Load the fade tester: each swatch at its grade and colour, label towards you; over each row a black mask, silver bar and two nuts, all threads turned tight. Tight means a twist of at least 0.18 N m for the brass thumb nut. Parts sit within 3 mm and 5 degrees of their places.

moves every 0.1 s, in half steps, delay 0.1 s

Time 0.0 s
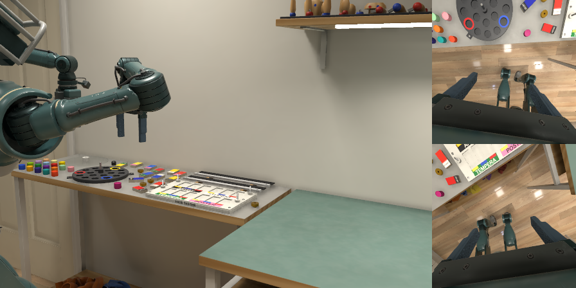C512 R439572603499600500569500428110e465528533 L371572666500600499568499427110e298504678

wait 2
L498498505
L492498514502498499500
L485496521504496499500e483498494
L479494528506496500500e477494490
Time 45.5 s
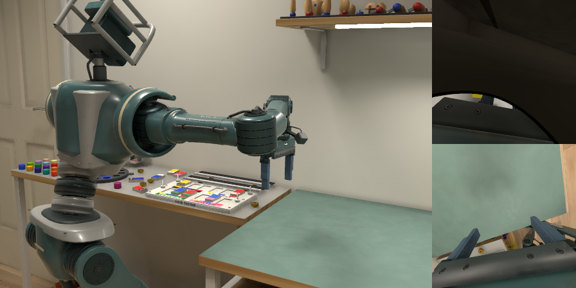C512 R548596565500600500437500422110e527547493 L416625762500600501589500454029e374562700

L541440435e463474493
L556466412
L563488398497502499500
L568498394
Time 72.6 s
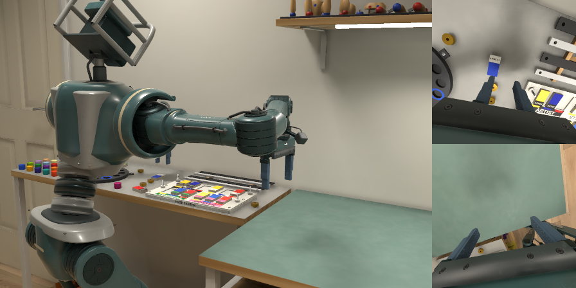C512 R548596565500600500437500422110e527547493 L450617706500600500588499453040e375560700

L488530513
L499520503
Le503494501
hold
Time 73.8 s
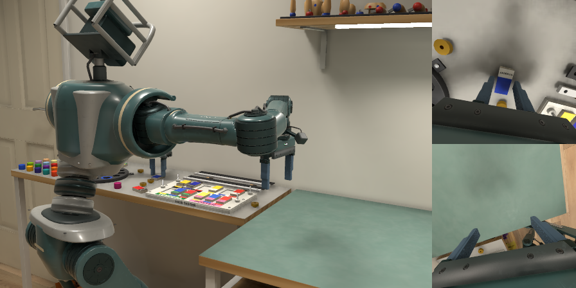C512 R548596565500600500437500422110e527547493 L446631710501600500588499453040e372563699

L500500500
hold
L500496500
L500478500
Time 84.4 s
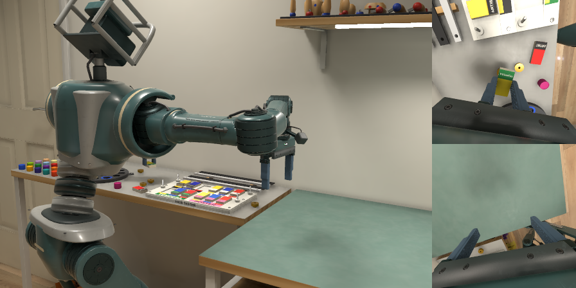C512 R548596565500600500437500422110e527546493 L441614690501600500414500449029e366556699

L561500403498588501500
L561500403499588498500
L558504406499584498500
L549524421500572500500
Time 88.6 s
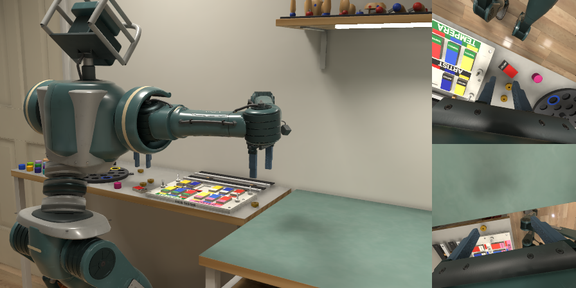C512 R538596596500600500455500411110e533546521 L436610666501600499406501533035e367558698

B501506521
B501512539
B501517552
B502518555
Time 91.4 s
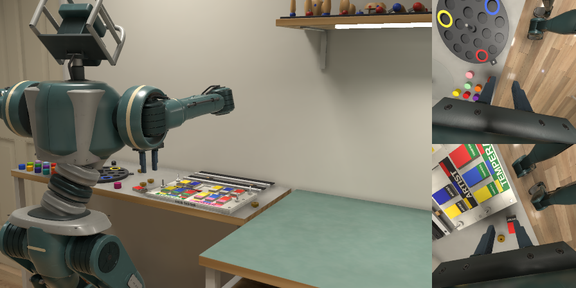C512 R440615665501600500430500429040e506544634 L349597703501600500455500411035e288550659

R485536510
R500522504
hold
hold
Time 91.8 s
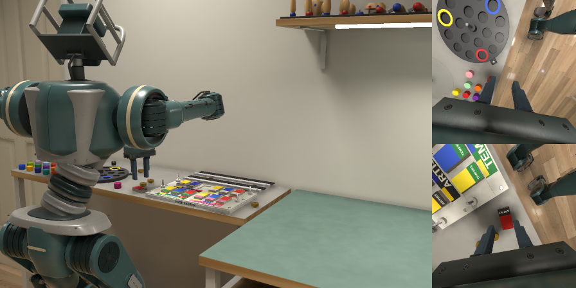C512 R434622668500600499426500432040e500549638 L349597702500600500455500411035e288550659

hold
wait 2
R502500499
hold
hold
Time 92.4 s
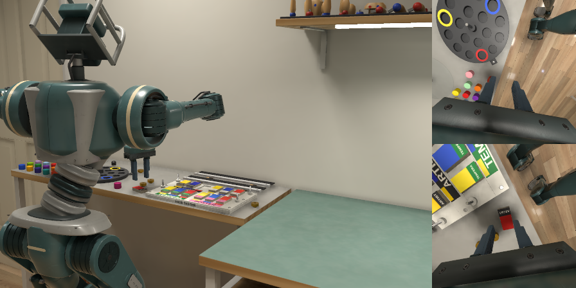C512 R434622668500600500427500432040e500549638 L349597702500600500455500411035e288550659

hold
R497520499
R497538497501498502500
R497544497
R499540498
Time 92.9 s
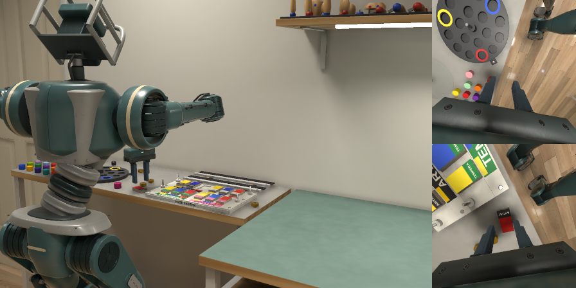C512 R433626667500600500427500432040e500552638 L349597702500600500455500411035e288550659

R499526498
R500512500500500500484
R500504500
hold
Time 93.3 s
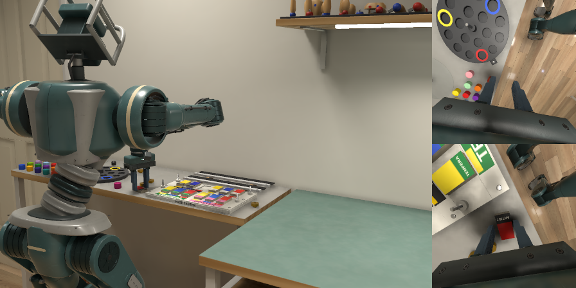C512 R433632667499600500427499432036e500555638 L349597702500600500455500411035e288550659

hold
R500496500
R500480500
R503456501500502500490
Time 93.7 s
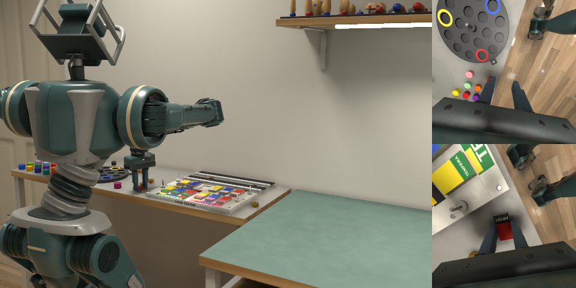C512 R433632667499600500427499431029e500555638 L349597702500600500455500411035e288550659

R515434500500510500500
R533422498498522501500
R566438498498542501500
R596462499500558500500e566472444
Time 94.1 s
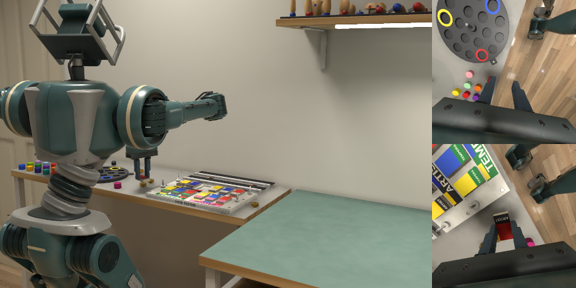C512 R437619667499600500422499437029e504548636 L349597702501600500455500411035e288550659

R613482499500568500500e574480430
R619494496500572500500
R620500498500574500500
R620502498499574498500
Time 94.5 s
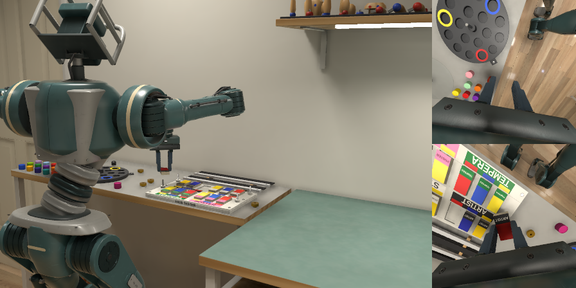C512 R459614667499600500402499481029e519544622 L349597702501600500455500411035e288550659

R621502498499574498500
R615506498500570500500
R590526499500554500500
R562546499499538498500
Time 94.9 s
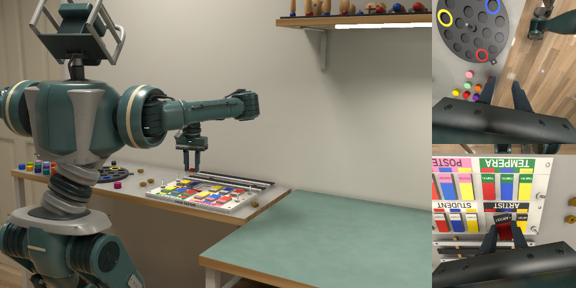C512 R485614667499600500406499534029e528545607 L349597702501600500455500411035e288550659

R530548501499520498500e504516494
R509536501e498506501
R500520500
hold
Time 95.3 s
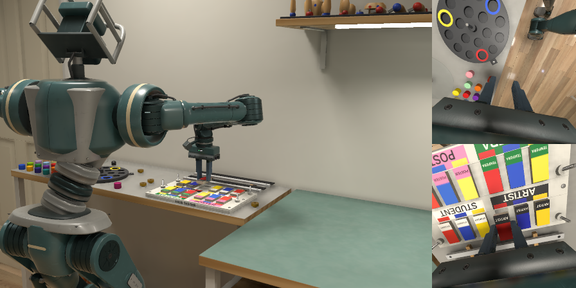C512 R493623667499600500414500551029e530548604 L349597702501600500455500411035e288549659

hold
hold
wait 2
R498500501
hold
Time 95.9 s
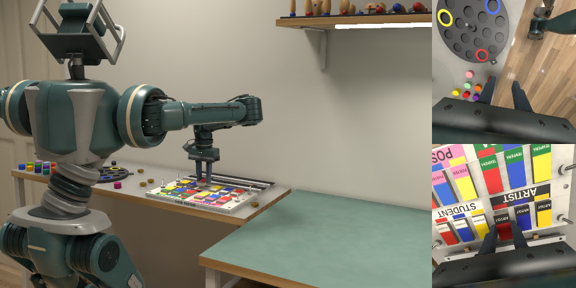C512 R493624667499600500414500550029e530549604 L349597702500600500455500411035e288550659

hold
hold
R499512498
R499524498
R499526498
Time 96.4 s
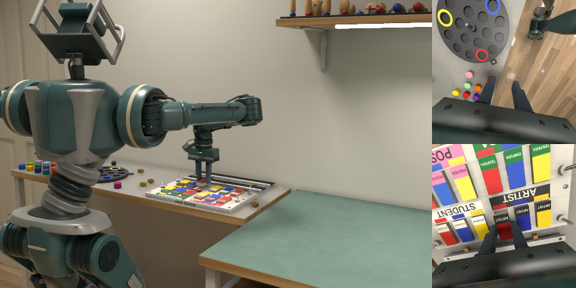C512 R493625667499600500414500550029e530549604 L349597702501600500455500411035e288550659

R500518500501500502500
R500510500
hold
hold
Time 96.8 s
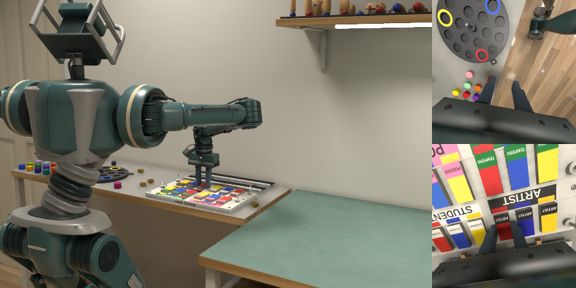C512 R492629666499600500414499550029e529551605 L349597702501600500455500411035e288550659

L518504508500486500500
L541508518500468500500
L567514529500448500500e546504562
L587518537500432500500e563506574
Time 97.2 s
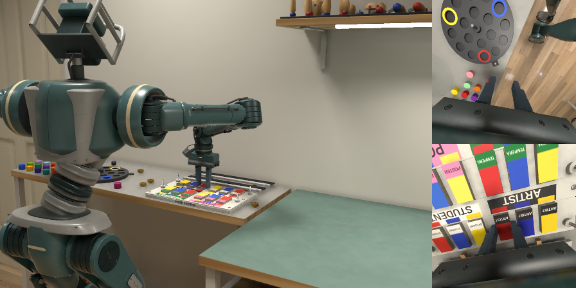C512 R492629666499600500414499550029e529551605 L353597704501600500465500406035e290550663

L601518544500422500500e579506581
L609520548500416500500e588512577
L611520547502414499500e593514569
L610522545502414499500e596514559
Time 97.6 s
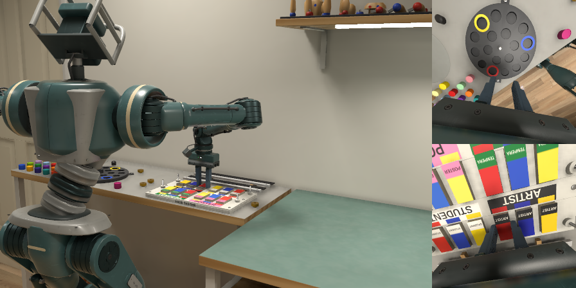C512 R492629666499600500414499550029e529551605 L374601713500600500519500402035e306552679

L608522546500414500500e602510552
L609522548500412500500
L609520548502414499500
L611522547501414497500
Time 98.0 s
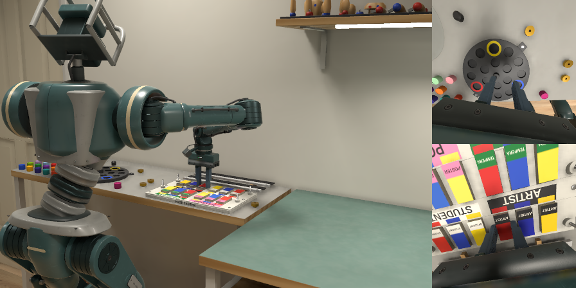C512 R492629666499600500414499550029e529552604 L397606722500600500574500433035e329555691

L603528544501418497500
L593536541500424500500
L567550529500446500500
L537560518502470499500
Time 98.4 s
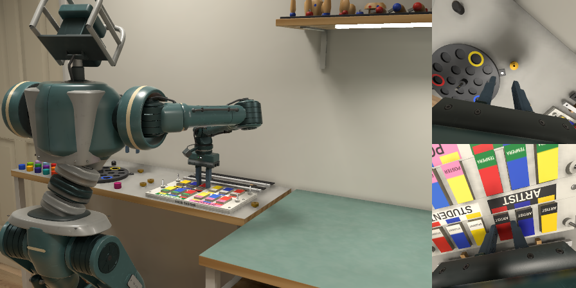C512 R492629666499600500414499550029e530552604 L420612732500600499599500486035e354558695

L512554508502486499500
R500502500500500500510 L503538503
R500502500500500500506 L498520501
R500500500 L498508501
